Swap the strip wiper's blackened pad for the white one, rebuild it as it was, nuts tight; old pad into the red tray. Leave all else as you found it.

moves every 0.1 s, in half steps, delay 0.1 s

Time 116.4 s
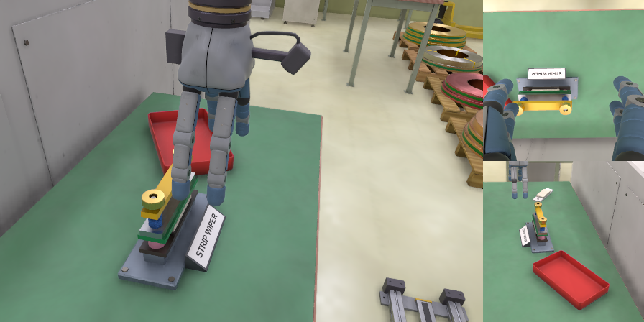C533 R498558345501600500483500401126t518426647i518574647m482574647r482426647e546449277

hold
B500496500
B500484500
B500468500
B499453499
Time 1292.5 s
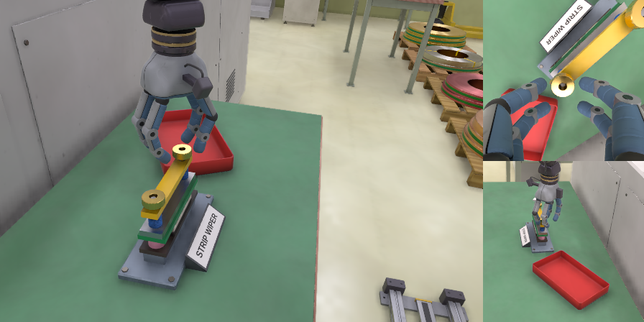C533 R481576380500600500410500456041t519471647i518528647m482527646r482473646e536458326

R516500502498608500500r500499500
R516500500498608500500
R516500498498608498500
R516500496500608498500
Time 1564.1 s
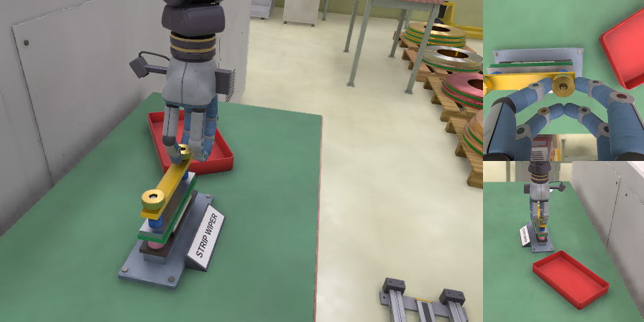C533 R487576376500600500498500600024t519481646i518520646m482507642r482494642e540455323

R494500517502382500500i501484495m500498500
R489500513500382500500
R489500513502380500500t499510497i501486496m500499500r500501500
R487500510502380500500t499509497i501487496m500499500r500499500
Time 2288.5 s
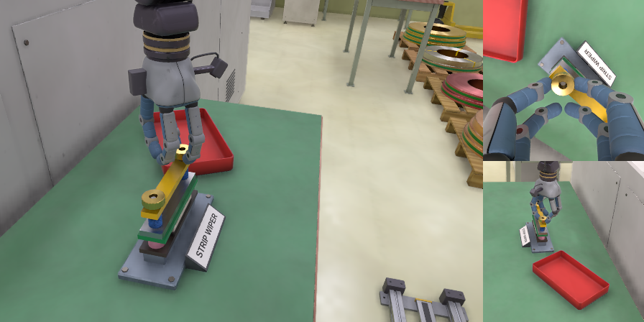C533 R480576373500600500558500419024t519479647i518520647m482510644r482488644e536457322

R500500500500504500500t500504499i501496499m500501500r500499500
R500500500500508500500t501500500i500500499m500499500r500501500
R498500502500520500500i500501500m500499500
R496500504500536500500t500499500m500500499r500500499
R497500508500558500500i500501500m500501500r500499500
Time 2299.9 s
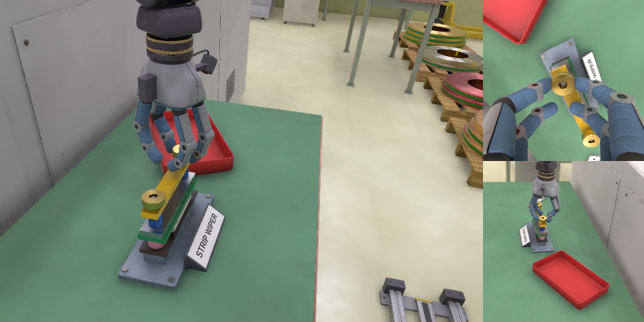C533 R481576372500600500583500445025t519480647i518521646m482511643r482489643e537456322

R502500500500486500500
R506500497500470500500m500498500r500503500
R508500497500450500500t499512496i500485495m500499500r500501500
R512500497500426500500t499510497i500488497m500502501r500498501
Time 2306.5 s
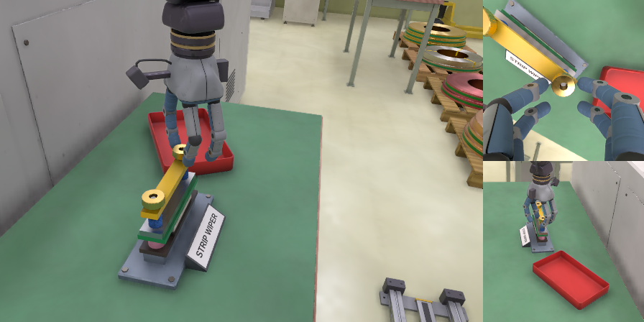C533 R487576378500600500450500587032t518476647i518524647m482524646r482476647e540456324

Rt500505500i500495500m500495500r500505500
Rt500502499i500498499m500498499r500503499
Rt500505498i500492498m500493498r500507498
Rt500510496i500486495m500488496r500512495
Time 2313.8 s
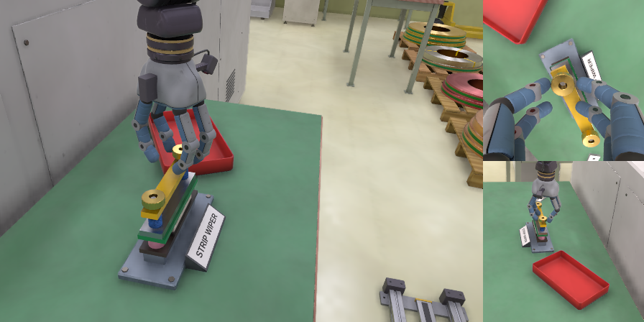C533 R481576372500600500583500445030t518477647i518524646m482523647r482477647e537456322

Rt500501500i500495500
Rt500504499i500496499m500496499r500504499
Rt500508497i500490497m500491497r500509497
Rt500513495i500485494m500486494r500514494
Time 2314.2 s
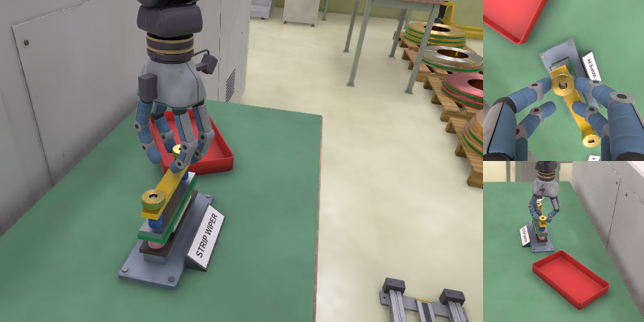C533 R481576372500600500584500445026t518479647i518521647m482518646r482482647e537456322

Rt500513495i500485494
R500500500500496500500t500514495i500483494m500491497r500509496
R502500498500486500500t500513496i500484495r500504499
R504500498502470500500i500485495m500498500r500502500
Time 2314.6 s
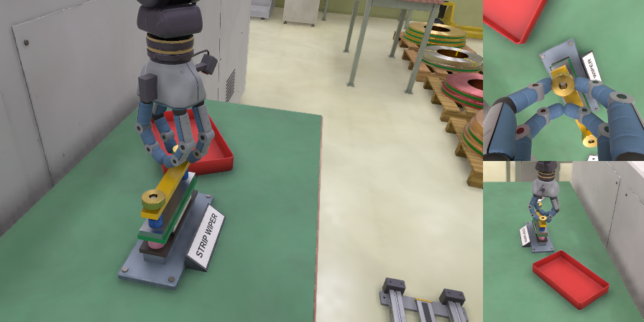C533 R481576372500600500584500446024t518480647i518520646m482507642r482493642e537456322

R508500497502450500500t500511496i500486495m500500501r500501500
R512500497500426500500t500509497i500488497m500502501r500499501
R516500498500402500500t499507498i500491498m500504502r500496502
R516500500500388500500t499506498i500493498m500506502r500494502
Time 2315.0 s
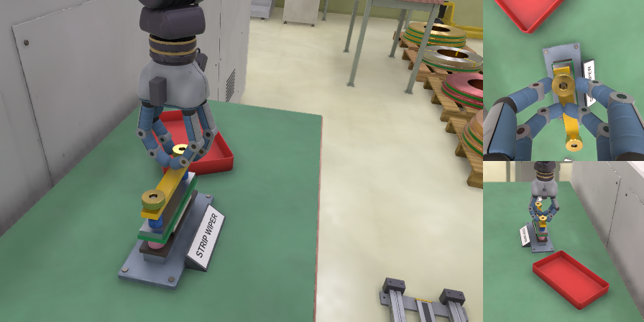C533 R483576372500600500599500484025t519480647i518521647m482508643r482493643e538455321

R518500500500382500500t499505499i500494498m500506502r500494502
R517498506500382502500t499504499i500495499m500506502r500494502
R515498510502382502500
R512500515502382500500t500505498i500493498m500501500r500499500
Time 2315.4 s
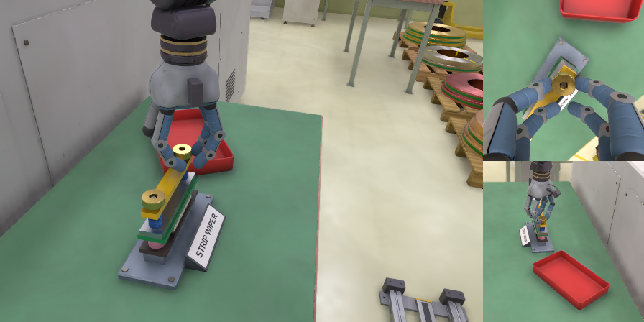C533 R486576372500600500579500561025t518480647i518522647m482514645r482486645e540455321

R508500515502380500500
R504500518500380500500
R502500518500382500500t500506498i500490497m500497499r500503499
R500500518502382500500t499508498i500486496m500494498r500506498
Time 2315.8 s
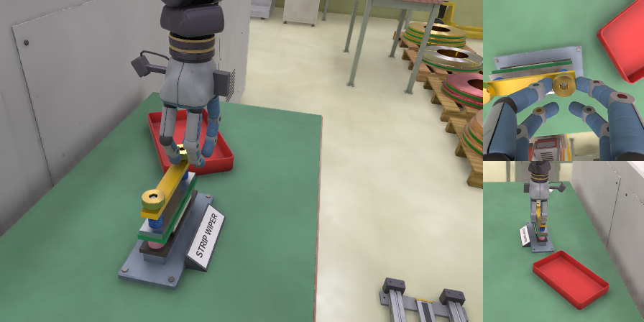C533 R487576375500600500508500600025t519480647i518521647m482515645r482486645e540455323

R498500516502382500500t499510497i501486495m500493497r500507497
R492500515500380500500t499507498i501490497m500499499r500501499
R489500513500380500500i501491497
R489500513500382500500t499506498i501492498m500504502r500496502
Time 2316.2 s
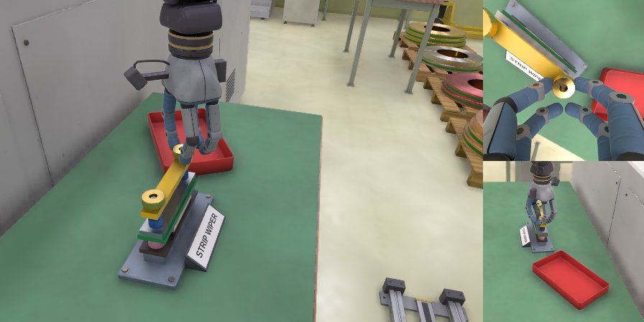C533 R486576379500600500432500573024t519480647i518521647m482510643r482491643e539457325

R485500508502382500500t499505499i501493498m500504502r500496502
R483500506502380502500t499506498i501492498m500502501r500498501
R480500500502380502500t500505499i501494499m500502501r500498501
R482498498502382500500i501494498
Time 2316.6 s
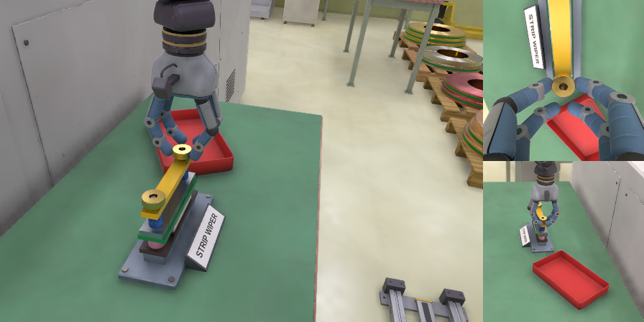C533 R483576380500600500400500500025t519480647i518521647m482513645r482487645e537458326

R481500494502382500500i501494498
R485500490500382500500i501494498
R485500490500382500500t499505498i501496499m500502500r500498500
R490500485500382500500i501497499
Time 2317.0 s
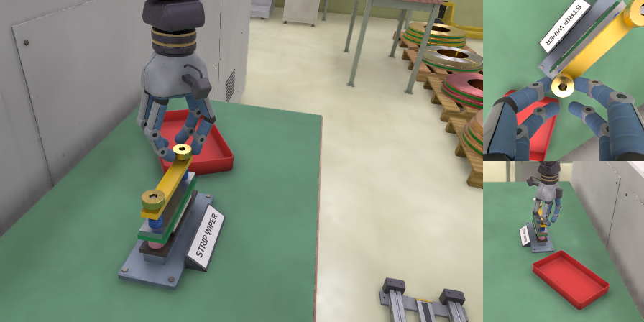C533 R480576379500600500432500427025t519479648i518520646m482514645r482486645e535458325

R492500483502380502500t499504498i501497499m500503500r500497500
R496500480502380502500t499506498i501495499m500499500r500501500
R500500482500382500500i501494498
R502500484500394500500t500510497i501491497m500494498r500506498
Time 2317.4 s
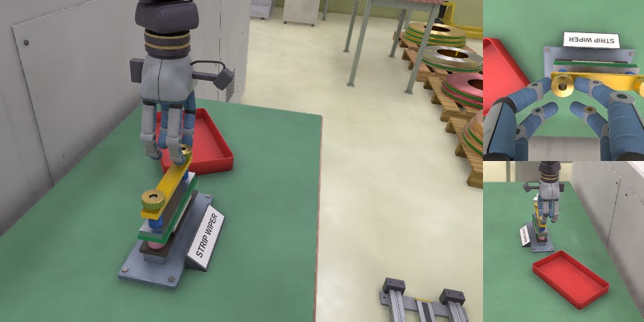C533 R479576375500600501509501400025t518479647i518520646m482516645r482485645e535458323

R505498487500416500500t500511496i501488496m500493497r500507497
R503498492500446500500i501488496
R502500496500474500500t499511496i501487496m500496498r500504498
Rt499511496i501487495m500497499r500503499
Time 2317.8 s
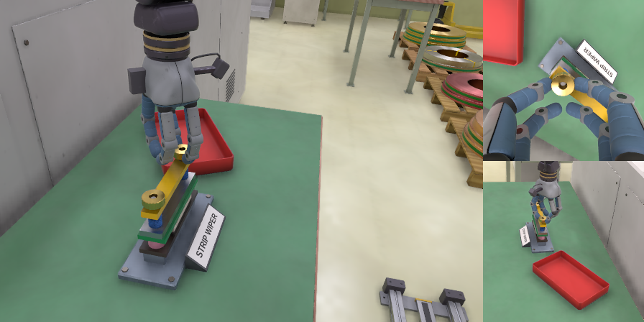C533 R480576373500600500555500417024t519480647i518520646m482510643r482491643e536457322

Ri501486496
Rt500511497i501487496m500499500r500501500
R500500500500504500500t500506498i501494498
R498500500500508500500t500500499i500500499m500501500r500499500
R498500502500520500500t500499500i500501500
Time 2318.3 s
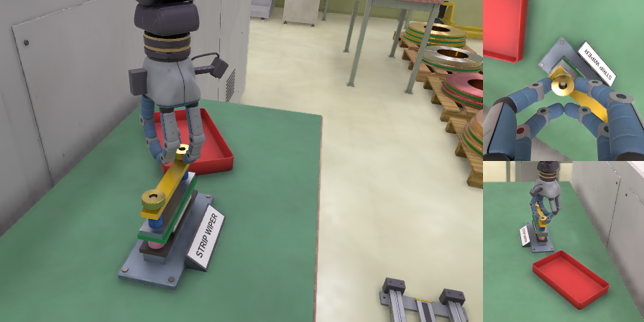C533 R480576373500600500557500418024t519480647i518520646m482508642r482493642e536457322

R496500504500534500500m500502500r500498500
R497500508500558500500t500499500i500501500
R497500512500584500500i500501500m500502500r500498500
R500500514498602500500t500496500i500505500m500506501r500494501
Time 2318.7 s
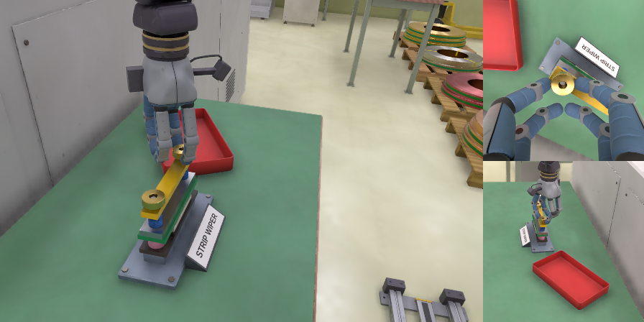C533 R479576374500600500529500404029t519477647i518522646m482509642r482491642e535457323

R500500516498610500500t500493500i500508501m500514503r500486503
R504500516498610500500i500506500m500515503r500485503
R508500515500610498500t500498500i500503500m500512503r500487503
R510500515500610498500m500507502r500492502
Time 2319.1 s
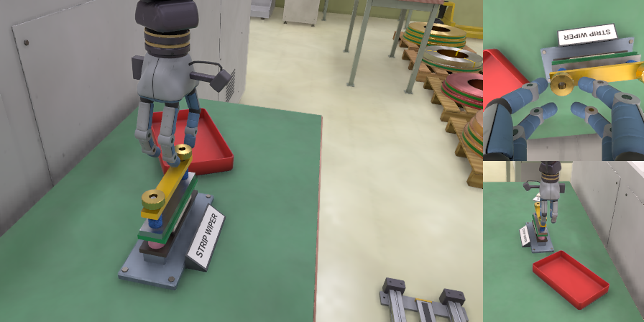C533 R479576378499600500455500411041t519471647i518528647m482522645r482478645e535458325

R512502513498610500500m500504501
R513500509498610500500
R515500506500610500500m500502500r500499500
R516500502500610500500r500499500
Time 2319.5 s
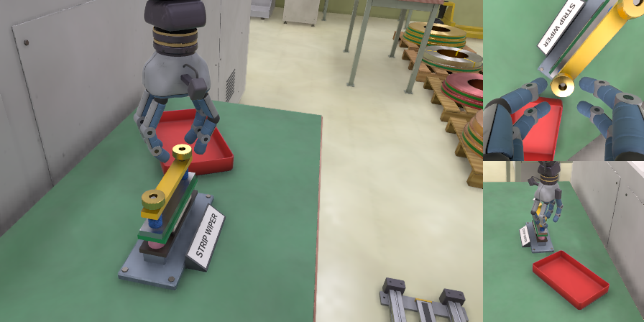C533 R482576380500600500405500467041t519472647i518528647m482527646r482473647e537458326

R518500500500610500500
R516500498498610500500
R515500494498610500500
R515500490498610500500
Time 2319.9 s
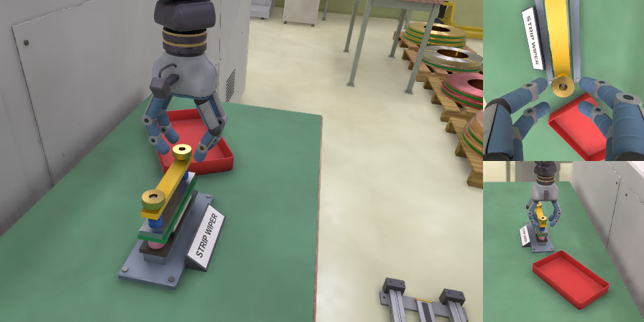C533 R485576380500600500410500543040t519472647i518528647m482528646r482472647e539457325

R513500488500610498500
R509500487500610498500
R506500483500610500500
R502500486498588500500
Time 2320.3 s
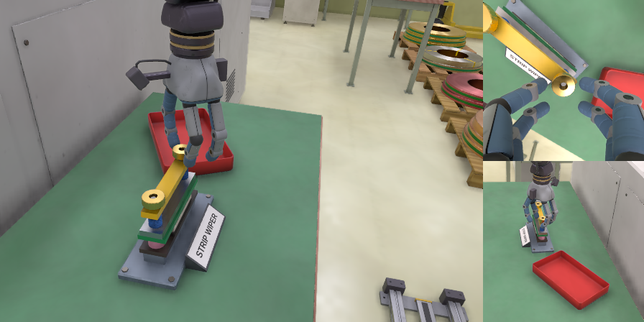C533 R487576377500600500465500594040t519472647i518528647m482528646r482472647e540455323

R501500494498546500500
R500502500500514500500
R502500500
hold
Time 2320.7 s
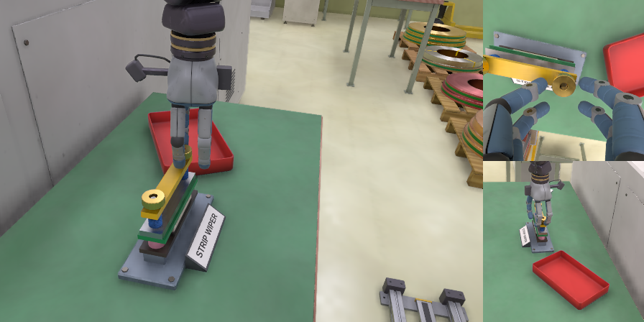C533 R488576376500600500495500600040t519472647i518528647m482528646r482472647e540455323

hold
Rt500505499i500497500m500497500r500503500
Rt500506499i500493500m500493500r500505500
Rt500506500i500490500m500490500
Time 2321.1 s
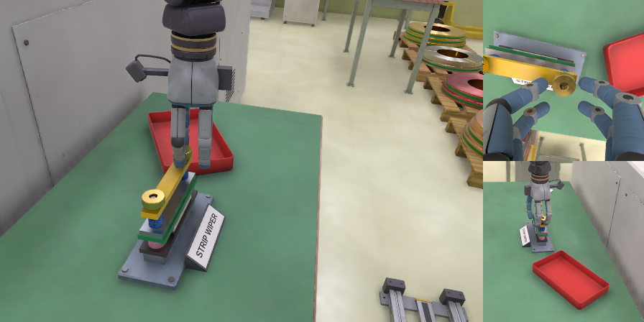C533 R488576376500600500494500600035t519475646i518526647m482526646r482474647e540455323

Rt500504500i500495500m500495500r500505500
Rt500504500i500495500m500495500r500505500
Rt500504500i500501500r500505500
Rt500504499i500493498m500495499r500504499
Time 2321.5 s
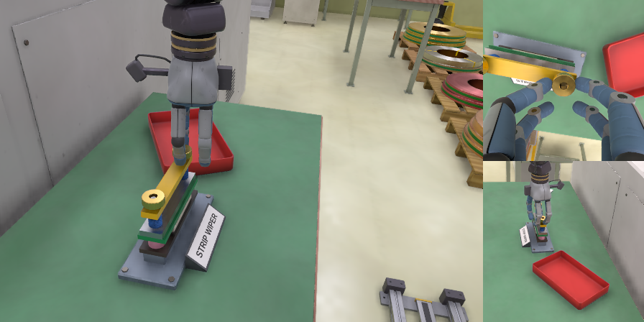C533 R488576376500600500494500600027t519479647i518522647m482519646r482480647e540455323

Rt500507497i500487495m500489496r500509496
Rt500510496i500481493m500485494r500514494
Rr500512495
R500500500500494500500t500511496i500481494m500492497
